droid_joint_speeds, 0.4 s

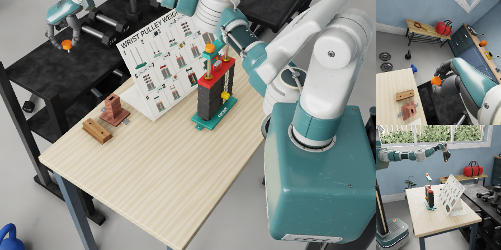R joints 92 65 -75 64 93 -68 -15, 636 -457 381, 1 0 -100, 97 22 1, 21, tips 15 29 124, 24 66 125, 6 65 125, -10 43 56, -22 42 51. Torso joints 727. Base. Camera 236 479 1108, 4 -66 -75, -100 -6 0

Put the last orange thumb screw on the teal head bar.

[0.03, -0.04, 0.03, -0.07, 0.03, -0.08, -0.09, 0.93, 0.000, 0.000, 0.000, 0.000, 0.000, 0.000, 0.000, 0.000, 0.000, 0.000, 0.000, 0.000, 0.000, 0.000, 0.000, 0.000, 0.000, 0.000, 0.000]
